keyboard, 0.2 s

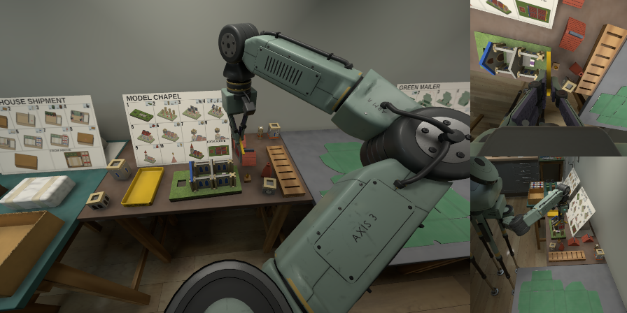R 11 296 420, 1 100 0, 94 -1 33, 6. Base. Head -5 43. Camera 1346, 0 68 73, 100 0 0

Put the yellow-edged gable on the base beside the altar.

> a13 s11 e6 x6
